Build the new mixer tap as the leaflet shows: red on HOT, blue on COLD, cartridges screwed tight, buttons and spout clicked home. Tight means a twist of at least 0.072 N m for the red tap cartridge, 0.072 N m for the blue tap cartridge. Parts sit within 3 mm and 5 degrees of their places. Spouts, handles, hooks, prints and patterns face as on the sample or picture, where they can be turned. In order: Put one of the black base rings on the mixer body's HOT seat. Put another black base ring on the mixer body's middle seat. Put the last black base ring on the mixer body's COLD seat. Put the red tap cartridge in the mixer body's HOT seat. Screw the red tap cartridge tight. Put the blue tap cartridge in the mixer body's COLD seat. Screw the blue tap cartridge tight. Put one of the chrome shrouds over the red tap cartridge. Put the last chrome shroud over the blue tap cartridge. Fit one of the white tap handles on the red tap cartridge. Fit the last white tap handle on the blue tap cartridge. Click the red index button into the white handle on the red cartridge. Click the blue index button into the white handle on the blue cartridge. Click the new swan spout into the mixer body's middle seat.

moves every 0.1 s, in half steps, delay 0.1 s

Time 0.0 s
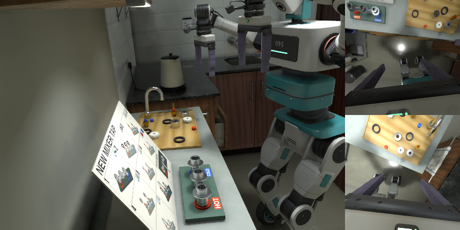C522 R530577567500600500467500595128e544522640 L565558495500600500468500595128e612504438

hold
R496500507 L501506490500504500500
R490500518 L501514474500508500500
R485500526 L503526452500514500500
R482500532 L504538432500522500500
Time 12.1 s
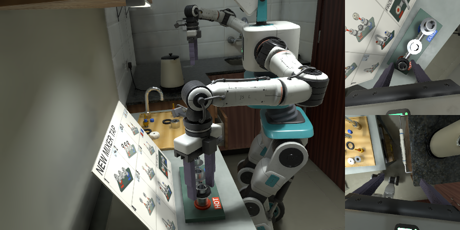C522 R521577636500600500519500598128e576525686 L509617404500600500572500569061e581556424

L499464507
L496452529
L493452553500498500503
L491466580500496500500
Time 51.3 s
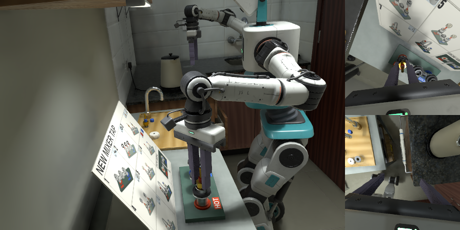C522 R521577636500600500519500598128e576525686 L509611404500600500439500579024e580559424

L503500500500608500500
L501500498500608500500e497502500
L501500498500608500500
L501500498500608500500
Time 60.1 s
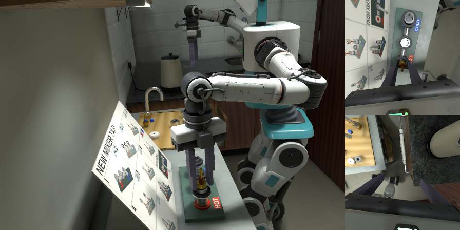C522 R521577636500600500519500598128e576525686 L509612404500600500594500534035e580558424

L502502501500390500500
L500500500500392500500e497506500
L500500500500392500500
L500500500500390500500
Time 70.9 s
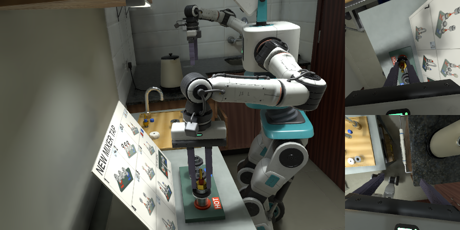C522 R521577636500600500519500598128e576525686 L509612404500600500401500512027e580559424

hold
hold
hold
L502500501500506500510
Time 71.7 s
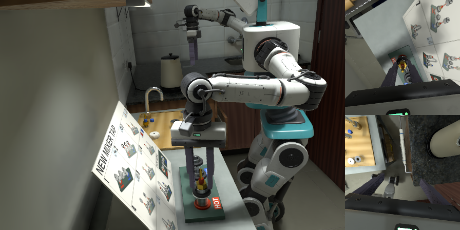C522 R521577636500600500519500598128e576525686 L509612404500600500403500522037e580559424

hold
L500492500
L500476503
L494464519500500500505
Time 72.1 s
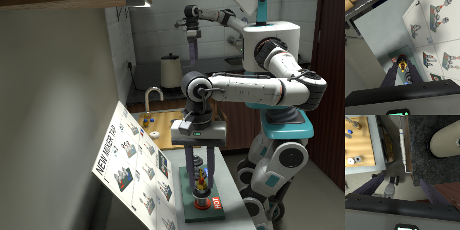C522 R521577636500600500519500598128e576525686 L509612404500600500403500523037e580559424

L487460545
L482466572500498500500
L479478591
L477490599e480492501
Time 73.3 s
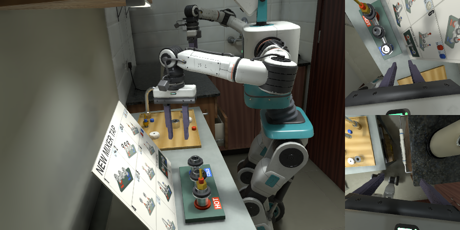C522 R521577636500600500519500598128e576525686 L495603458500600500402500520042e562548427

L465504600502498501500
L464504599e426458542
L462504597502498501500
L459502598502498501500
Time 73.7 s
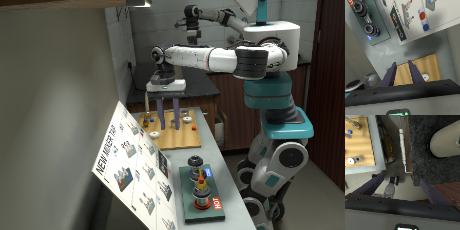C522 R521577636500600500519500598128e576525686 L488604480500600499402501519042e547539434

L458502596503498500500
L456502595
L456504595502498501500e437476572
L454504595
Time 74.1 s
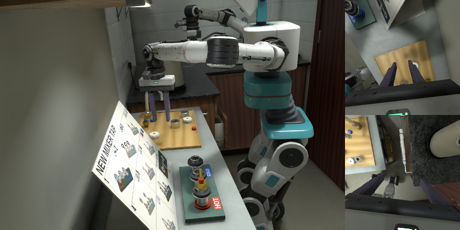C522 R521577636500600500519500598128e576525686 L479605501501600500401501517042e531534447

L452502594500498503500
L453504592500498500500
L453504592
L453504589
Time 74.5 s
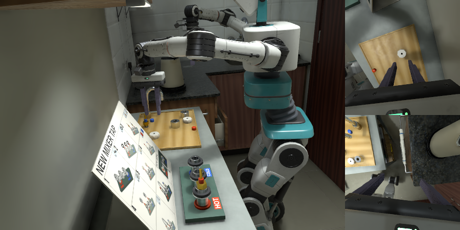C522 R521577636500600500519500598128e576525686 L467606525501600499401501515042e518531466

L456506586
L461508575500498503500
L470510556e487508560
L480510535e494502540
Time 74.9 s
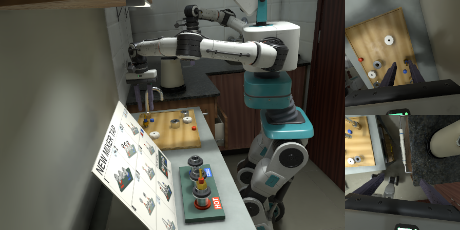C522 R521577636500600500519500598128e576525686 L458607543501600499401501514042e510533487

L490510515502498501500
L496508505
L498506499502500501500
hold
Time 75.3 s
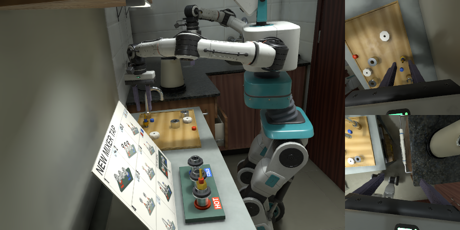C522 R521577636500600500519500598128e576525686 L456609546500600500401500513042e509534493

hold
hold
L498510499
L497526497
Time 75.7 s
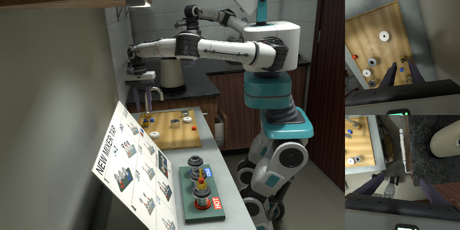C522 R521577636500600500519500598128e576525686 L456610546500600500401500514042e509535492

L497542497500498500500
L500552497
L498552499
L500544500
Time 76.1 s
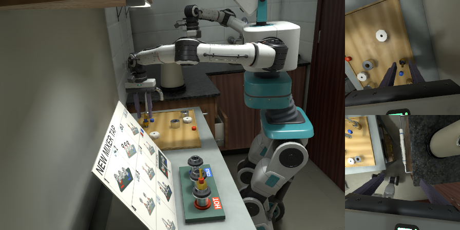C522 R521577636500600500519500598128e576525686 L456619545500600500401500513042e508539492

L500532500
L500520500
hold
L500502500
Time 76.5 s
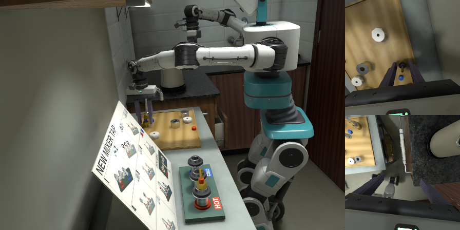C522 R521577636500600500519500598128e576525686 L456625545500600500401500513042e507543492

L500500500500500500475
hold
hold
hold
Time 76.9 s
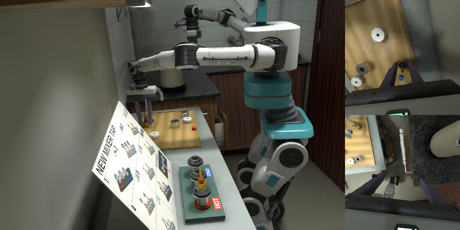C522 R521577636500600500519500598128e576525686 L456626545500600500401500513038e507543492

hold
hold
L500496500500500500492
L503484497
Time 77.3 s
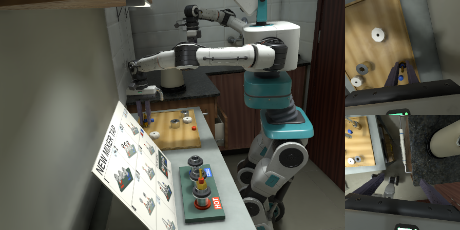C522 R521577636500600500519500598128e576525686 L456626545500600500401500513024e507543492

L506470490500498500500
L516464466500488500500e510468461
L530464441500480500500
L539468420500480500500
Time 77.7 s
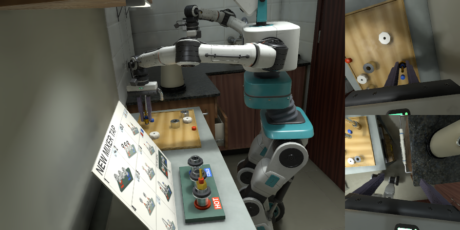C522 R521577636500600500519500598128e576525686 L459619540499600500400499507024e508539488

L545474409498482499500
L546480405500482497500
L548484403500480497500e548486412
L549484402498480499500
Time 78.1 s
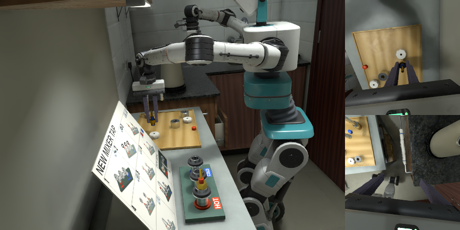C522 R521577636500600500519500598128e576525686 L468614520499600501400499492024e516534467

L549484405498478499500
L548486403500478497500
L548484403498478499500
L548484403498478499500
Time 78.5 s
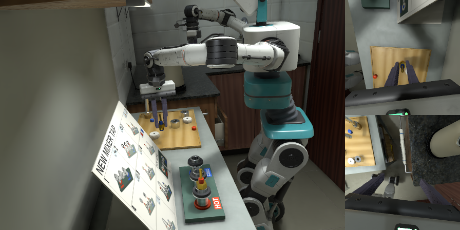C522 R521577636500600500519500598128e576525686 L479611499499600501403500476024e530534448

L548484403498478499500
L548484403498478499500
L548484403498478499500
L548484403498476499500
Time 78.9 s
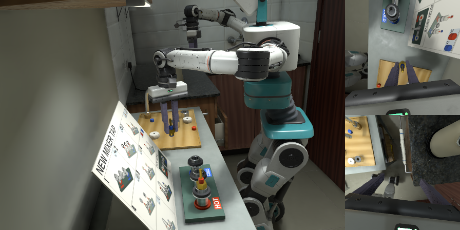C522 R521577636500600500519500598128e576525686 L488608480499600500408499462024e548540433

L548484403498478499500
L546486402498482499500
L546486402498484499500
L546488405498484499500
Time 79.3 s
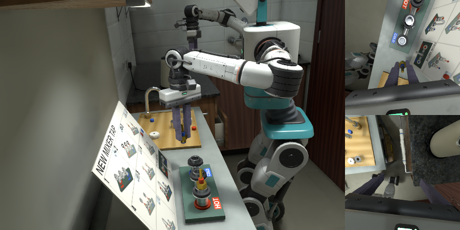C522 R521577636500600500519500598128e576525686 L500604456499600501416500446024e566550426

L543490412498482499500e555544495
L531496434498482499500e535534499
L519502458498484499500e521520500
L509504478498490499500
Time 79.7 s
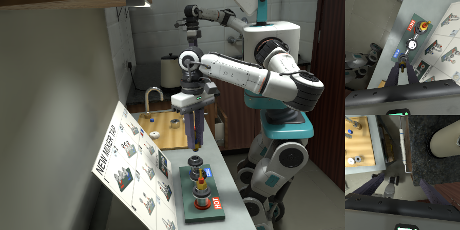C522 R521577636500600500519500598128e576525686 L509603440499600501424500435024e578559424

L502506491
L500506497
hold
hold
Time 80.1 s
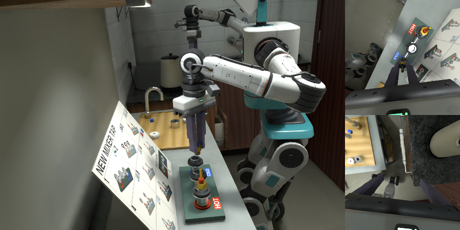C522 R521577636500600500519500598128e576526686 L509604438500600500426500433024e579561424

hold
L493508508
L488516514
L489520512
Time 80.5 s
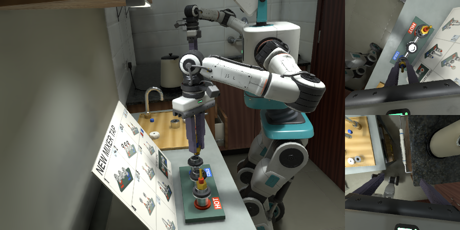C522 R521577636500600500519500598128e576525686 L508605439500600500426500433024e579560424

L496518507
L499516502
L500514500
L500514500
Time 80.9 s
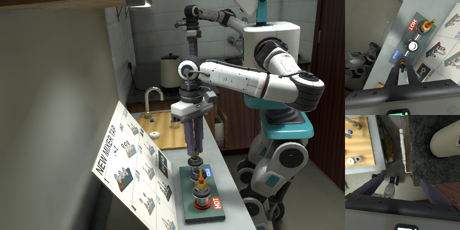C522 R521577636500600500519500598128e576525686 L508609440500600500425500433024e579560424

L500514500
L500508500
hold
hold
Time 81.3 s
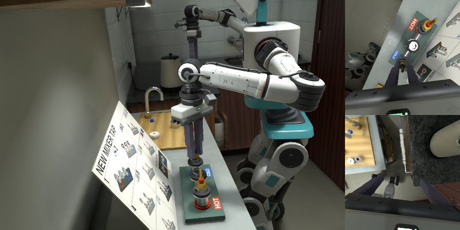C522 R522577636500600500519500598128e576525686 L507611440500600500426500433024e579560424

L500504500500514500506
L500500500500536500500
L500500500500568500500
L500500500500594500500e496504502
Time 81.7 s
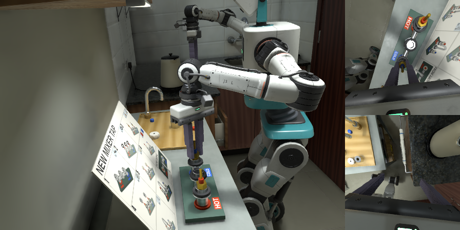C522 R521577636500600500519500598128e576526686 L507611440500600500414500449024e579560424

L500500500500606500500
L502500501500608500500
L502500501500608500500
L502500501500610500500e500502500
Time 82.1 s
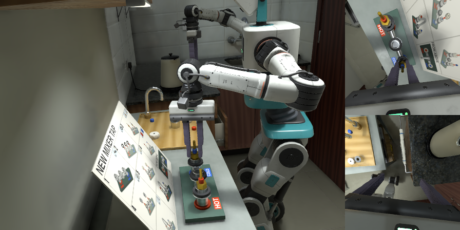C522 R521577636500600500519500598128e576525686 L507611440500600500403500526024e579559424

L503500500500610500500
L503500500500608500500
L503500500499608502500e499502502
L503500500500610500500
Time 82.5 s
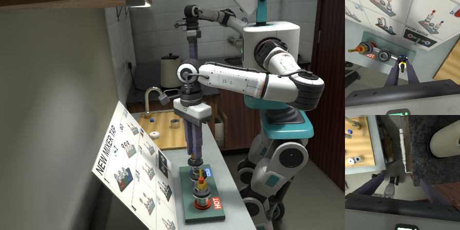C522 R521577636500600500519500598128e576525686 L507611441500600500454500589024e579559424

L503500500500610500500
L504500498500608500500e503504500
L504500498500608500500
L504500498500608500500
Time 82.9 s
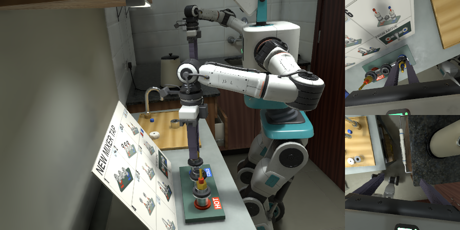C522 R521577636500600500519500598128e576525686 L507611441500600500535500594024e579559424

L503500497500608500500
L503500497500610500500e503502500
L503500497499610502500
L503500497499608502500
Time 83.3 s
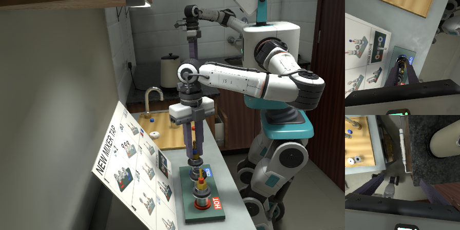C522 R521577636500600500519500598128e576525686 L507611441500600500593500537024e579559424

L503500497498608499500e503504500
L501500496497608500500
L501500496499608502500
L501500496499608502500
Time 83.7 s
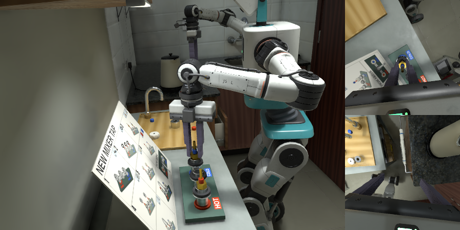C522 R521577636500600500519500598128e576525686 L507611441500600500594500466024e579559424

L501500496499610502500e499506502
L500500497499606502500
L500500497499582502500
L500500497500556500511
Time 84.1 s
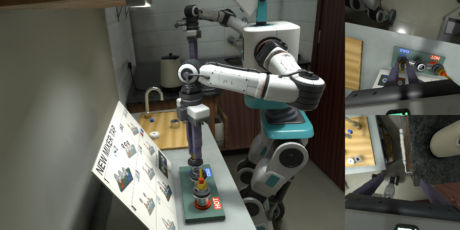C522 R521577636500600500519500598128e576525686 L508611441500600500532500405024e579559424

L500500497500540500500
L500500497499528502500
L498500499499494502500
L500500500500458500500
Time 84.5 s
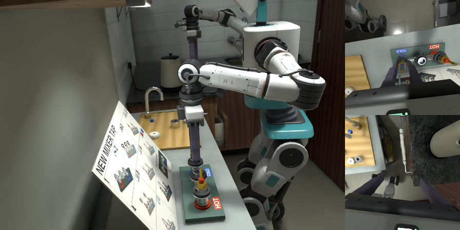C522 R521577636500600500519500598128e576525686 L508611440500600500506500400035e579558424

L500500500500424500500e496506502
L500500500500402500500
L500500500500394500500
L500500500500392500500
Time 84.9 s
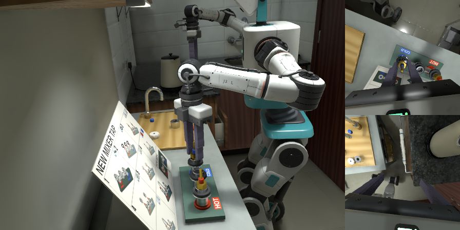C522 R521577636500600500519500598128e576525686 L507611440500600500555500416035e579559424

L500498500500390500500e500504500
L500500500500390500500
L500500500500390500500
L500500500500392500500e503502500
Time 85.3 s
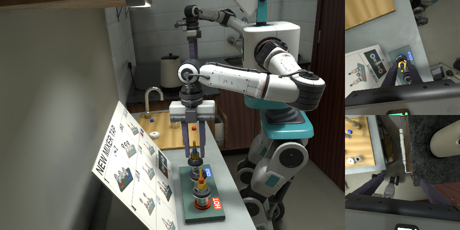C522 R521577636500600500519500598128e576526686 L507611440500600500600500495035e579559424

L502500501500392500500
L500500500500392500500
L500500500500392500500e496506502
L500500500500390500500
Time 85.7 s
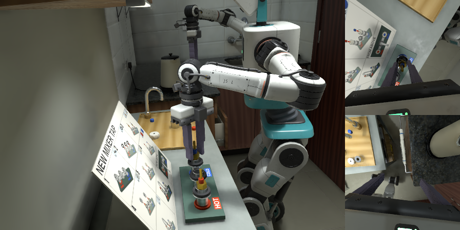C522 R521577636500600500519500598128e576525686 L508611440500600500572500570035e579559424

L500500500500390500500
L500502500500392500500
L499500502500392500500e500504500
L500500500500390500500
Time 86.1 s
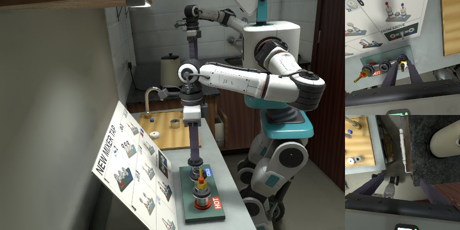C522 R521577636500600500519500598128e576525686 L507611440500600499497501600035e579559424

L500500500502390501500
L500500500502392501500
L500500500500392500500e500502500
L500500500500390500500
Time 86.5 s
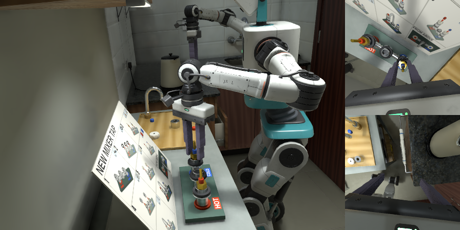C522 R521577636500600500519500598128e576525686 L508611440500600500424500565035e579559424

L500500500500390500500
L500500500500392500500e500502500
L500500500500400500500
L500500500502410501486
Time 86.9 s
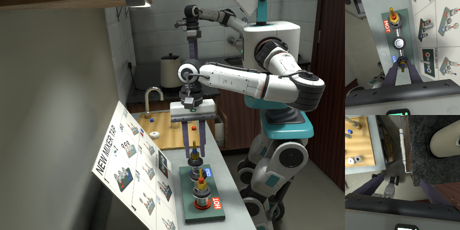C522 R521577636500600500519500598128e576525686 L508611440500600499400500498035e579559424

L500500500502428501500e499508502
L500500500500446500500
L500500500500470500500
hold
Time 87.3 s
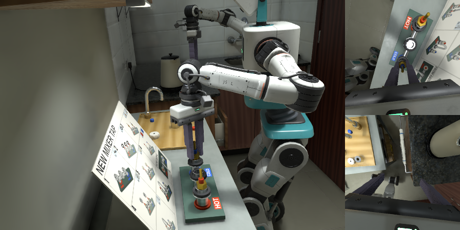C522 R521577636500600500519500598128e576525686 L507611440500600500418500443024e579560424

hold
L500500500500502500496
hold
L500500500500500500500
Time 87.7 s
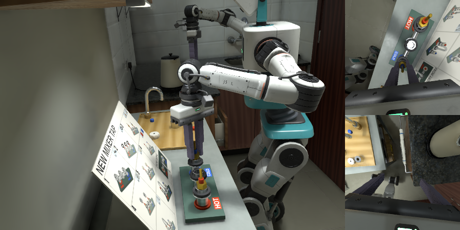C522 R521577636500600500519500598128e576525686 L507611440500600500419500442024e579560424

hold
hold
L500500500500516500500
L500500500500536500500
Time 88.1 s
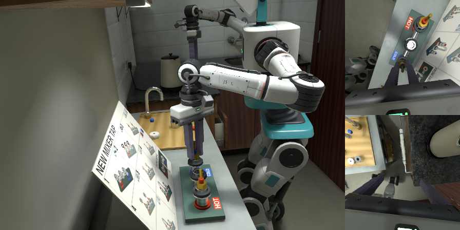C522 R521577636500600500519500598128e576525686 L507611440500600500418500443024e579560424

L500500500500566500500
L500500500500594500500
L500500500500606500500e503502500
L500500500500608500500
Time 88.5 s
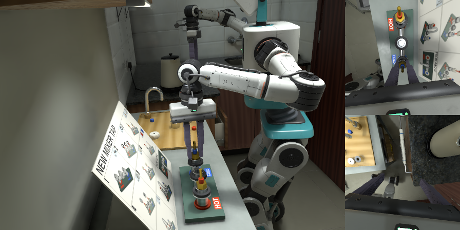C522 R521577636500600500519500598128e576525686 L507611440500600500400500496024e579559424

L502500501500610500500
L503500500500610500500e503502500
L503500500498608499500
L503500500498608499500
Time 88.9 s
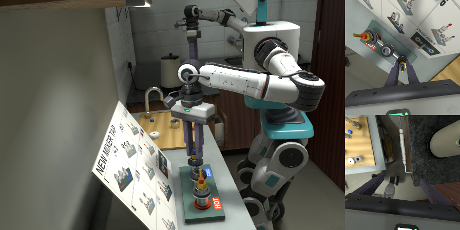C522 R521577636500600500519500598128e576525686 L507611440500600500423500564024e579560424

L503500500500610500500e503502500
L503500500500610500500
L503500500498608499500
L504500498498608499500e503502500
